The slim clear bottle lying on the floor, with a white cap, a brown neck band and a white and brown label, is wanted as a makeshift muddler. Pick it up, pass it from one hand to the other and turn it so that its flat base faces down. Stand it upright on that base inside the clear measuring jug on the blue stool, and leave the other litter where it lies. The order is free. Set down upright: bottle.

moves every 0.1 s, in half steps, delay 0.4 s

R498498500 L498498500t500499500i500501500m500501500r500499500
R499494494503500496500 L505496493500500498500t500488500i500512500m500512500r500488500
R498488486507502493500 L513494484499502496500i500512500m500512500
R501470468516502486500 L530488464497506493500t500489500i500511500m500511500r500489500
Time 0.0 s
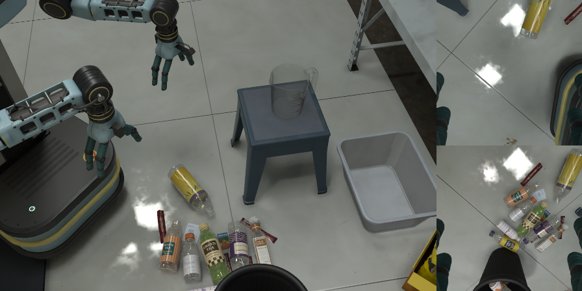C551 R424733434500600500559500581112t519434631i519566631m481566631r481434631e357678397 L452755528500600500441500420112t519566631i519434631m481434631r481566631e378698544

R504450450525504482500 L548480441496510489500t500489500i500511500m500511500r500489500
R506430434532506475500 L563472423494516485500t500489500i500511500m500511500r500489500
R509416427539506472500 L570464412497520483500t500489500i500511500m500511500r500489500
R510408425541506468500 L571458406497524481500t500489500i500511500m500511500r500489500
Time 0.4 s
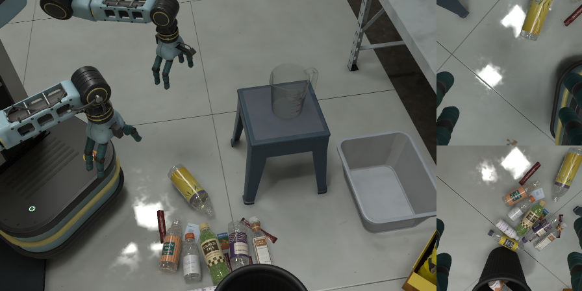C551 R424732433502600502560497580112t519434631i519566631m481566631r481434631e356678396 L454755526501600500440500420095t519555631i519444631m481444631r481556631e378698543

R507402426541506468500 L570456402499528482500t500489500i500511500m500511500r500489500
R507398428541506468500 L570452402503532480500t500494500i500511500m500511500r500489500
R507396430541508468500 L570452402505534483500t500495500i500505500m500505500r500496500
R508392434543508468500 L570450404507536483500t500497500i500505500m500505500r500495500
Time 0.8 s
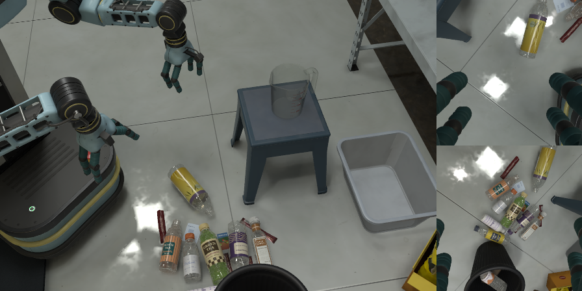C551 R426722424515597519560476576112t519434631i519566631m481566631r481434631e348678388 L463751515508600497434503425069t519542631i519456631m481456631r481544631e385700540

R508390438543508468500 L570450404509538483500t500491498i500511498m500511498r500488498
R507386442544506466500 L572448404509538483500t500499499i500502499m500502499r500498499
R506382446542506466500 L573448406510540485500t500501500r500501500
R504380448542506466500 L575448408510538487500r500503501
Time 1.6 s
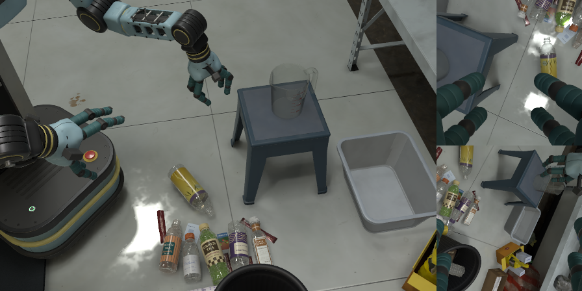C551 R429688405547569555548428550112t519434631i519566631m481566631r481434631e332675376 L486737484524597498413520456044t519530631i519470631m481470631r481530631e408697527

R502410476530504478500 L554466442507524493500
R500440486521504485500 L534476463505516497500
R501466494 L517486480
hold
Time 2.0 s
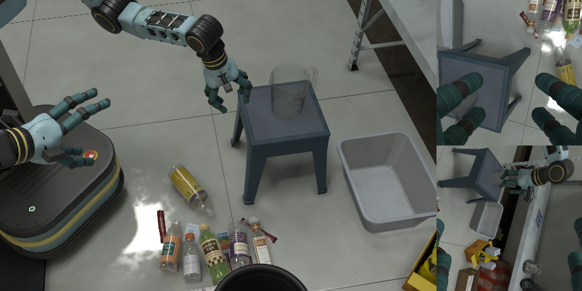C551 R430669398558547566536412530112t519434631i519566631m481566631r481434631e330675375 L499729470528596499407527475046t519531631i519469631m481469631r481530631e421691517

hold
hold
L498500500
hold
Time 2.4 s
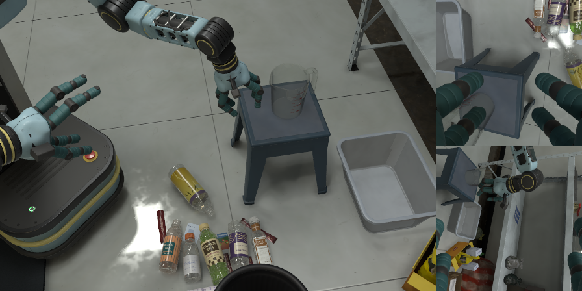C551 R431659395563535569529407520112t519434631i519566631m481566631r481434631e330675376 L504726464530595500406529484045t519531631i519469631m481469631r481530631e428685511

hold
hold
R496498501
L498498502
hold
R498498502
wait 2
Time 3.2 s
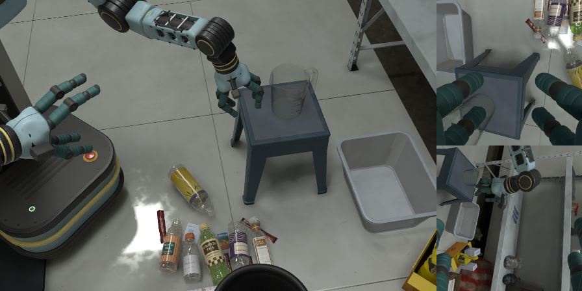C551 R431659395563534570529406519112t519434631i519566631m481566631r481434631e330675376 L505726464530595499406529484045t519531631i519469631m481469631r481530631e428685511

R500500502
R500504502 L498504500
R500514502e502514498 L498514500e503514505
R498528502e500528498 L498528500e503528505
R498542500e502542498 L500540502e504544503
R498552500e502552500 L500552502e500552500
R498564500e500558502 L500564502e498558500
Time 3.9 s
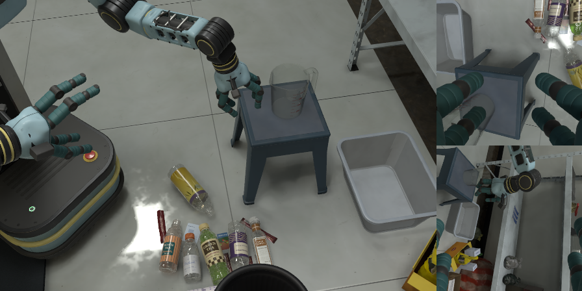C551 R431659395563534570529406519112t519434631i519566631m481566631r481434631e330675376 L504726464530595499406529484045t519531631i519469631m481469631r481530631e428685511

R498568502e499562504 L498570502e498560500
R498566502e500562502 L498566500e498560500
R500564502e502560502 L498564500e500560500
R500560502e502560500 L500560500e500560498
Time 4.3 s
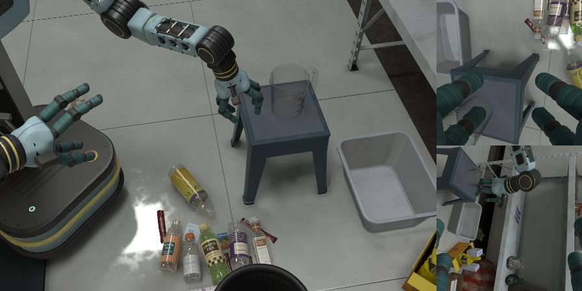C551 R430666395563534570529406519112t519434631i519566631m481566631r481434631e330680376 L504733464530595499406529484045t519531631i519469631m481469631r481530631e428690511

R500560502e502560500 L500560502e500560498
R498556502e502558500 L500556502e500560498
R498556500e502558500 L498556502e500558500
R498554500e502556500 L498554500e500558500
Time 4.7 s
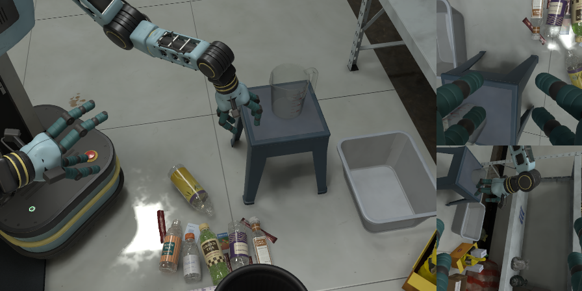C551 R430676395563534570529406519112t519434631i519566631m481566631r481434631e330690376 L504744464530595499406529484045t519531631i519469631m481469631r481530631e428700511

R498556500e502558500 L498556500e500558500
R498558502e502558500 L500558500e500558498
R498558502e502560500 L500558500e500558500
R500558502e502558500 L500558502e500558500
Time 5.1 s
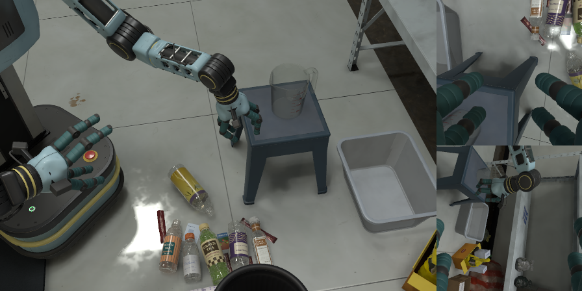C551 R430686395563534570529406519112t519434631i519566631m481566631r481434631e330700376 L504753464530595499406529484045t519531631i519469631m481469631r481530631e428709511

R500556500e504558501 L500556502e500558500
R500556500e502558500 L500556502e500558500
R498556500e502558500 L500556500e500558500
R498558502e502558500 L498556500e500558498
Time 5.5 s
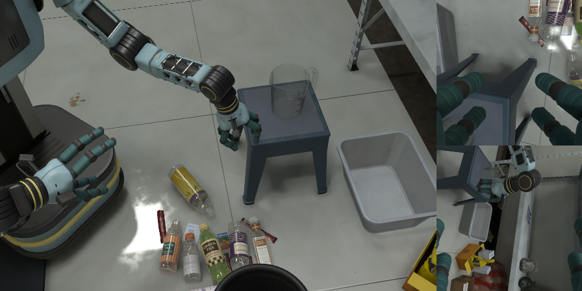C551 R430695395563534570529406519112t519434631i519566631m481566631r481434631e330709376 L504762464530595499406529484045t519531631i519469631m481469631r481530631e428718511

R498558502e502558500 L498556500e500558500
R500556502e502558500 L498556500e500558500
R500550502e504556499 L500550500e500558500
R500540500e505548497 L500540500e502552498
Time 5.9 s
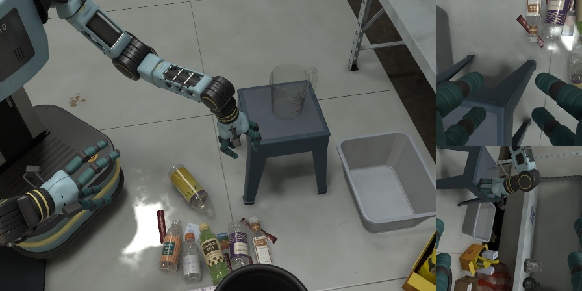C551 R430704395563534570529406519112t519434631i519566631m481566631r481434631e330718376 L504771464530595499406529484045t519531631i519469631m481469631r481530631e428727511

R498526502e504534499 L500526502e500536498
hold
hold
hold
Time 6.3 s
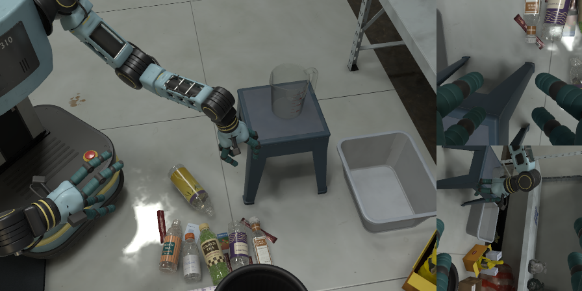C551 R431712395563534570529406519112t519434631i519566631m481566631r481434631e330727376 L504780464530595499406529484045t519531631i519469631m481469631r481530631e428737511

R500502500
hold
hold
hold
L500500500
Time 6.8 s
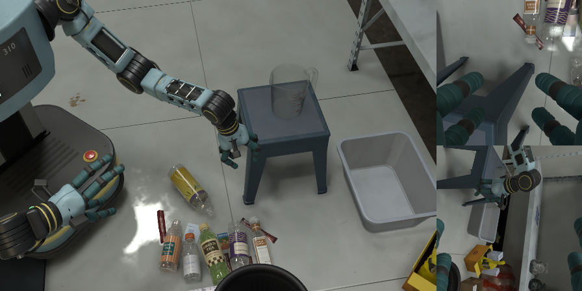C551 R430715395563534570529406519112t519434631i519566631m481566631r481434631e330731376 L504782464530595499406529484045t519531631i519469631m481469631r481530631e428741511

R498506502e500508500 L500506500e500508500
R498516502e500518500 L498516500e500518500
R498530502e500532500 L498530500e500532500
R500544500e502544500 L498544500e500544500
R500556500e500554500 L500556500e500554500
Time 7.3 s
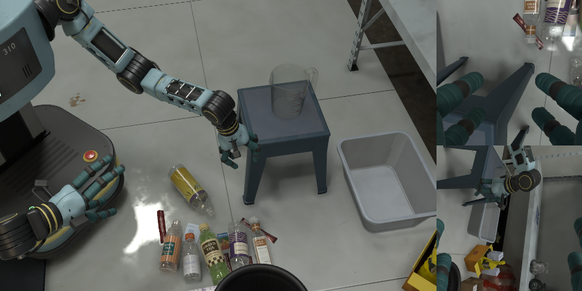C551 R431715395563534570529406519112t519434631i519566631m481566631r481434631e330731376 L504782464530595499406529484045t519531631i519469631m481469631r481530631e428741511

R500568500e500562502 L500566500e498560500
R498570500e497564504 L500570500e498562500
R498566502e500564502 L500566500e498562500
R498564502e500562502 L500566502e498562500
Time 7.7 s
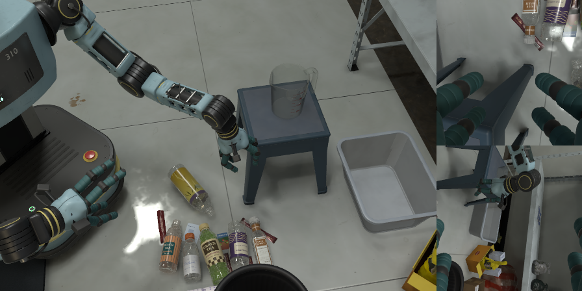C551 R430720395563534570529406519112t519434631i519566631m481566631r481434631e330735376 L504787464530595499406529484045t519531631i519469631m481469631r481530631e428745511

R500562502e502562502 L500562502e498562500
R500562500e502560500 L498562502e498560500
R500558500e502558500 L498556500e500558500
R500558500e502558500 L498556500e500558500
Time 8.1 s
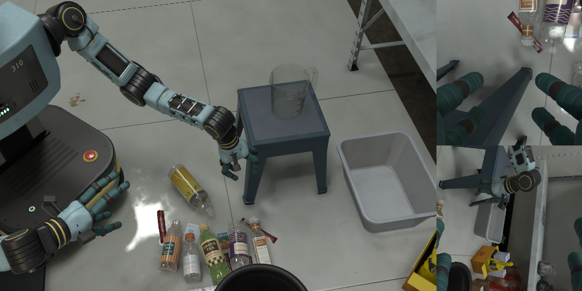C551 R430731395563534570529406519112t519434631i519566631m481566631r481434631e330745376 L504798464530595499406529484045t519531631i519469631m481469631r481530631e428754511

R498554500e502558500 L500554500e500558500
R498556500e502558500 L500556500e500558500
R498556502e502558500 L500558500e500558500
R500558502e502558500 L500558500e500558500
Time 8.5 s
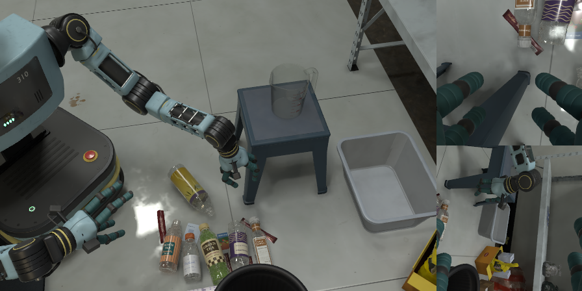C551 R430740395563534570529406519112t519434631i519566631m481566631r481434631e330754376 L504808464530595499406529484045t519531631i519469631m481469631r481530631e428764511

R500558502e502558500 L500558500e500560500
R500558500e502560500 L500558500e500560500
R498558500e502560500 L500558502e500562500
R498560500e500560500 L500560502e500562500
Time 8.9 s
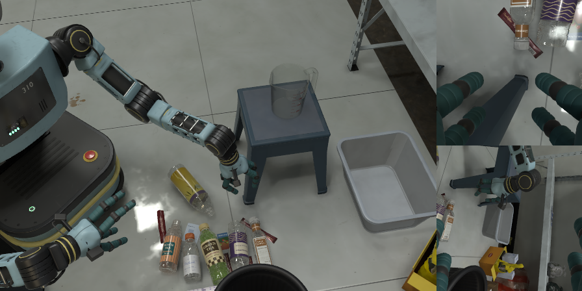C551 R430749395563534570529406519112t519434631i519566631m481566631r481434631e330763376 L504817464530595499406529484045t519531631i519469631m481469631r481530631e428773511

R500558502e502560500 L500558502e500562500
R500558502e502560500 L500558500e500562500
R500554500e504558499 L500552500e500560500
R500546500e504554499 L500544500e502556500
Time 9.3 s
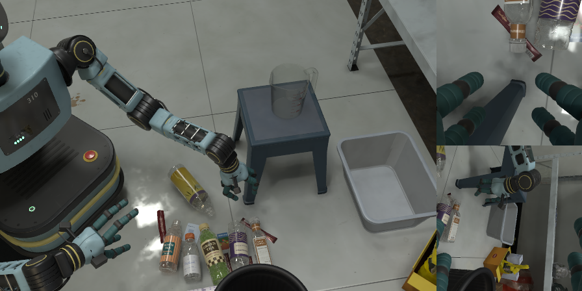C551 R430759395563534570529406519112t519434631i519566631m481566631r481434631e330773376 L504826464530595499406529484045t519531631i519469631m481469631r481530631e428782511

R498534500e504540499 L500532500e500544500
L500520500
hold
hold
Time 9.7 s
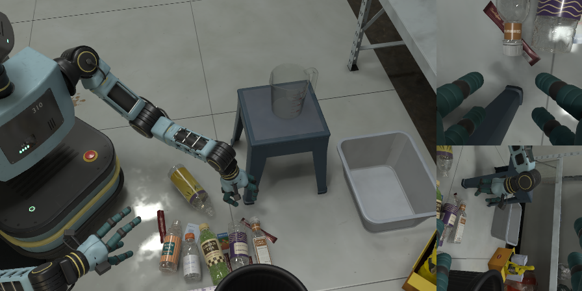C551 R430768395563534570529406519112t519434631i519566631m481566631r481434631e330782376 L504835464530595499406529484045t519531631i519469631m481469631r481530631e428792511

hold
hold
L502516500498504498500
L508534501498506498500
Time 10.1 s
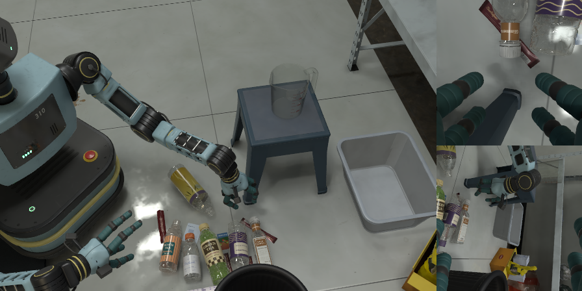C551 R430771395563534570529406519112t519434631i519566631m481566631r481434631e330787376 L504838464530595499406529484045t519531631i519469631m481469631r481530631e428797511

L516562502498508498500
L522580503498508500500
L524588502
L524584500
L521572497
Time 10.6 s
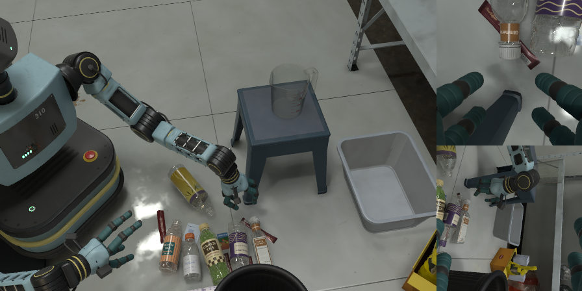C551 R430771395563534570529406519112t519434631i519566631m481566631r481434631e330787376 L505840464530595499406530485045t519531631i519469631m481469631r481530631e428797511

L519560497
L514546498
L512536498
L509526497
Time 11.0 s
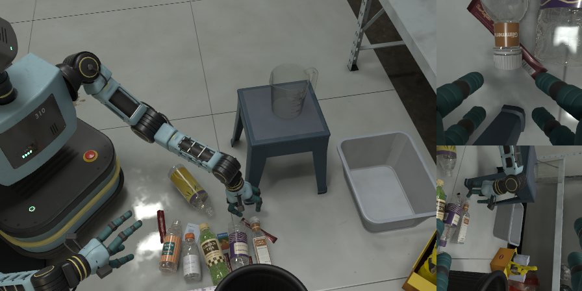C551 R430771395563534570529406519112t519434631i519566631m481566631r481434631e330787376 L508853464530595497405529488045t519531631i519469631m481469631r481530631e429796509

L506518499
hold
hold
hold
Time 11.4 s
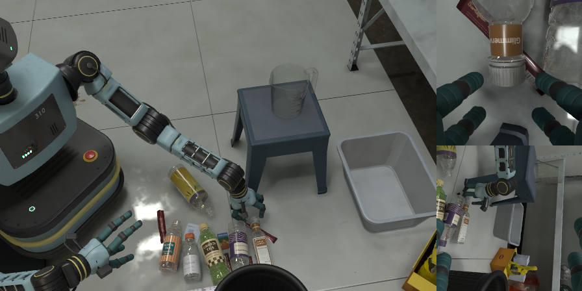C551 R430771395563534570529406519112t519434631i519566631m481566631r481434631e330787376 L511862464530595497405529488045t519531631i519469631m481469631r481530631e431793506

hold
hold
hold
L500498500
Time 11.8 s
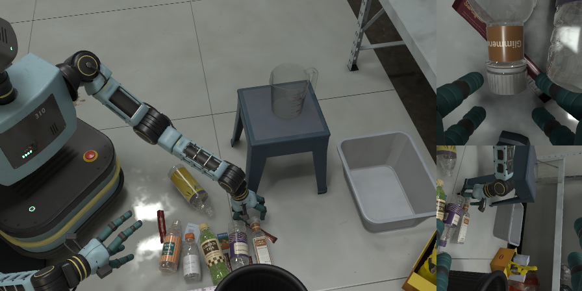C551 R430771395563534570529406519112t519434631i519566631m481566631r481434631e330787376 L512864464530595497405530489045t519531631i519469631m481469631r481530631e432791504

hold
hold
L500498500
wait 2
Lt500495500i500506499m500506499r500495500
hold
Lt500495500
Lt500495500i500505500m500505500r500495500
Lt500495500r500495500
Lt500495500i500504500m500504500
Lt500501500i500499500m500504500r500496500
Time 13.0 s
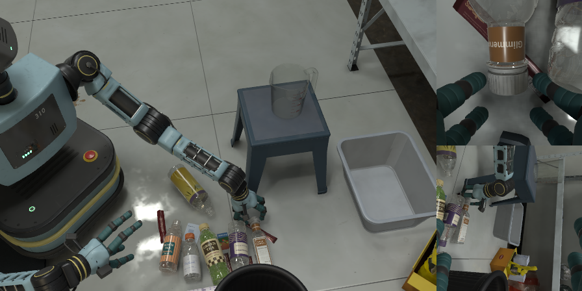C551 R430771395563534570529406519112t519434631i519566631m481566631r481434631e330787376 L512864464530595497405530489038t519527631i519473631m481473631r481527631e432791504

Lt500501500m500504500r500496500
Lm500504501r500496501
Lm500504500r500496500
Lm500505500r500495500
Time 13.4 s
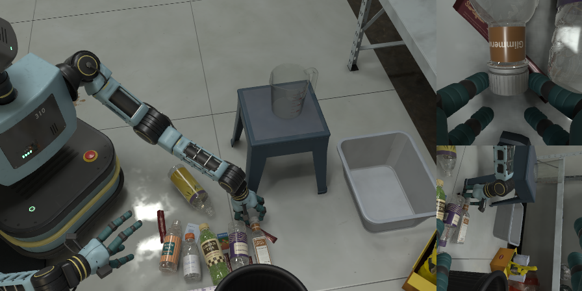C551 R430771395563534570529406519112t519434631i519566631m481566631r481434631e330787376 L512864464530595497405530489031t519523631i519475631m481478631r481522631e432791504

Lm500505500r500494500
Lm500505500r500495500
Lm500505500r500495500
Lm500505500r500495500
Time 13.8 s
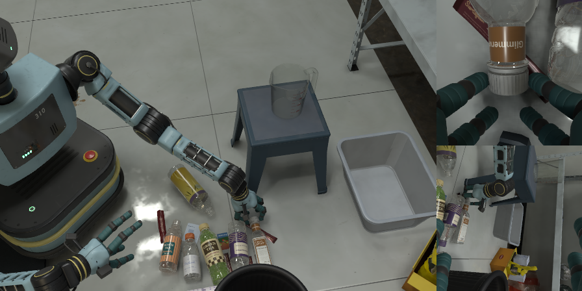C551 R430771395563534570529406519112t519434631i519566631m481566631r481434631e330787376 L512864464530595497405530489033t519524631i519474631m481482631r481518631e432791504

Lm500505500r500495500
Lm500505500r500495500
Lm500505500r500495500
Lt500490497i500514496m500512494r500488494
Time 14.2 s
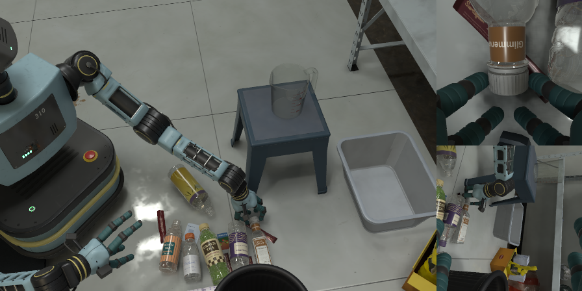C551 R430771395563534570529406519112t519434631i519566631m481566631r481434631e330787376 L512864464530595497405530489033t519524631i519474631m481488631r481512631e432791504

Lt500481493i500527490m500523485r500476485
Lt500476489i500535483m500531477r500469477
Lt500477490
Lt500478491i500535483m500530479
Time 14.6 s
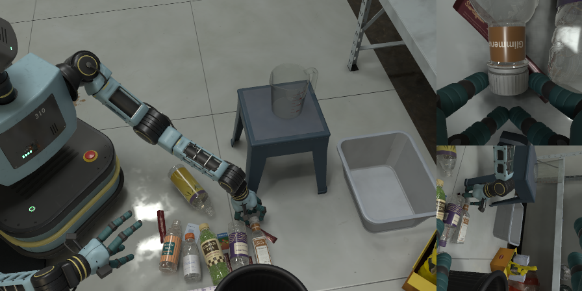C551 R430771395563534570529406519112t519434631i519566631m481566631r481434631e330787376 L512864464530595497405530489033t519524631i519474631m481493631r481507632e432791504

L500492500
L498486500
L496472501
L496458501
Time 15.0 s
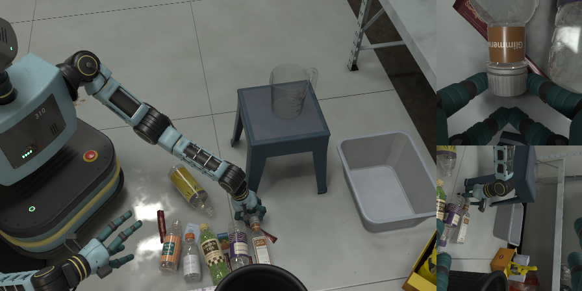C551 R430771395563534570529406519112t519434631i519566631m481566631r481434631e330787376 L512864464530595497405530488027t519520630i519477631m481495630r481505630e432791504

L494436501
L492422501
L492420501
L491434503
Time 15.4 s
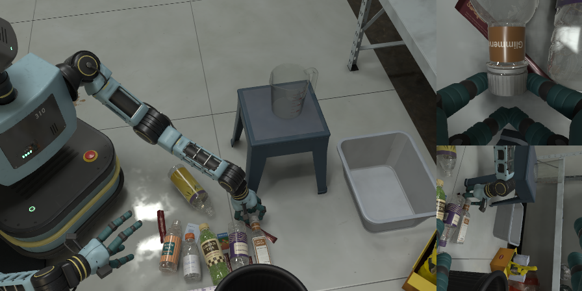C551 R430771395563534570529406519112t519434631i519566631m481566631r481434631e330787376 L512862464530595497405530489027t519520630i519477631m481495630r481505630e432792505

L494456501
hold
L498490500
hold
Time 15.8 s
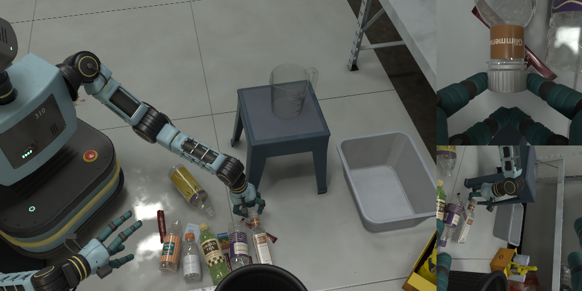C551 R430771395563534570529406519112t519434631i519566631m481566631r481434631e330787376 L511852464531595497405530489027t519520630i519477631m481495630r481505630e431794508

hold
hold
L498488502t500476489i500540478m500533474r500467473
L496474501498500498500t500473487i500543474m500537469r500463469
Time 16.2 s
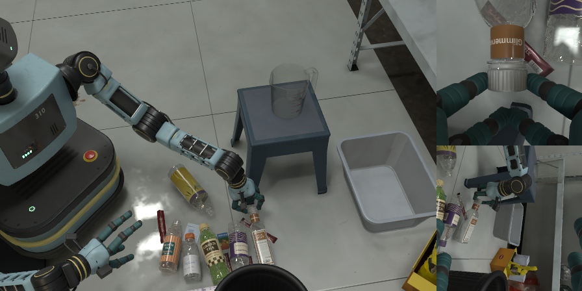C551 R430771395563534570529406519112t519434631i519566631m481566631r481434631e330787376 L510847464530595497405530489027t518520630i519477631m481495630r481505630e430795509

L491448503t500472487i500544473m500537468r500463468
L490422502498500500500
L483394503495496505500
L477376505490492513500
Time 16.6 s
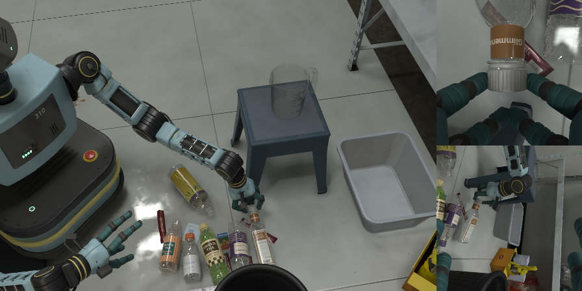C551 R430771395563534570529406519112t519434631i519566631m481566631r481434631e330787376 L510846464530595497405530489027t518520630i519477631m481495630r481504630e430795509

L469366501482488522500
L462364498475484529500
L453366493471480532500
L447372490470480534500e520472477
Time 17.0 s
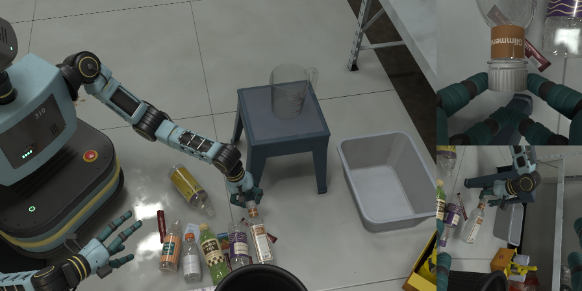C551 R430771395563534570529406519112t519434631i519566631m481566631r481434631e330787376 L509837464531595496405530488027t518520630i519477631m481495630r481504630e430795511

L453398489475484529500e520474487
L463422490480488523500e528474515
R500500502500500498500 L467436491483490520500e536470544
R502498502501500496500 L463436488483488520500e541464559
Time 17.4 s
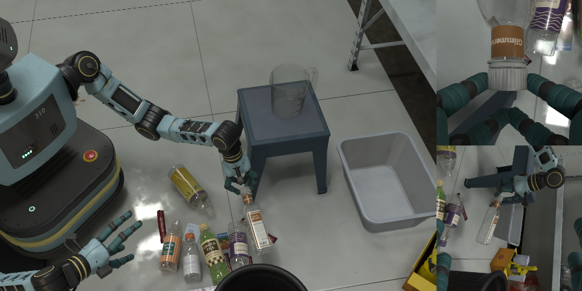C551 R430771395563534570529406519112t519434631i519566631m481566631r481434631e330787376 L503816464520597487404516478027t518520630i519477631m481495630r481504630e433793509

R510496502501500494500 L452426484480486523500e541460563
R516492500501500492500 L443416479475484529500e538458556
R522486499504502490500 L431408475473482532500e530462543
R525482498504502488500 L426400470468482536500e524466530
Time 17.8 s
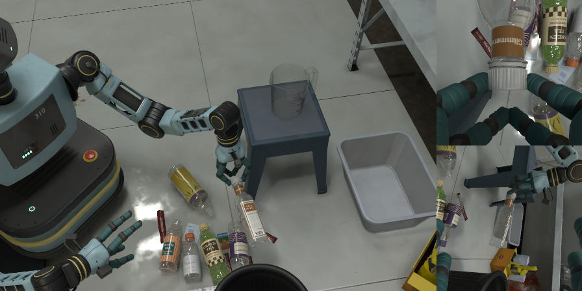C551 R430771395563534570529406519112t519434631i519566631m481566631r481434631e330787376 L496802462509597476405501469027t518520630i519477631m481495630r481504630e436789510

R525478498504502488500 L421400463468480537500e518472525
R524474500504502488500 L417402459466480537500i500544472e516474525
R522472499504502488500 L418408457466480537500e513476530
R520470499504502488500 L418410455466480537500e513476532
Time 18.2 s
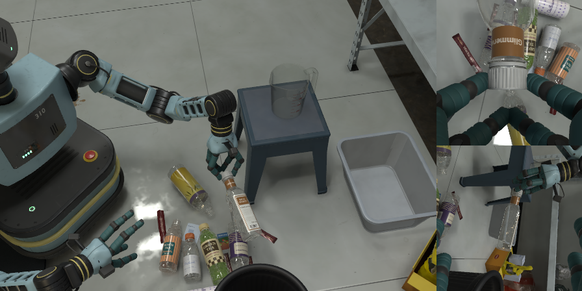C551 R432770395564531570525405519112t519434631i519566631m481566631r481434631e332788376 L488790459499594465409485462027t518520630i519477631m481495630r481504630e442783519

R518470499505502491500 L418416453466480539500e509478532
R518470499505502491500 L421422449466480539500e505490519
R516468500504502490500 L425428448466480539500
R514468502504502490500 L430434444466480537500
